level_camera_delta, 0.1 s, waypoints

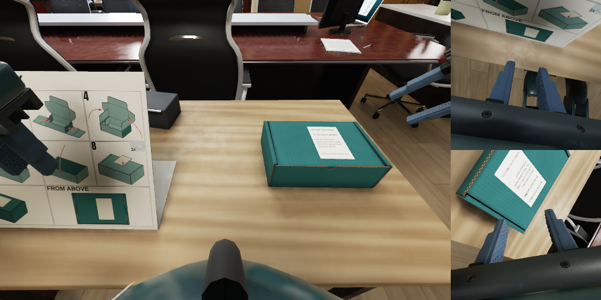R 348 198 327, -50 79 35, -65 -61 45, 50. L -246 182 164, 0 100 8, 100 0 -1, 30. Base. Head 0 44. Camera 396, 0 69 72, 100 0 0

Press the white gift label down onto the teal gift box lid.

done
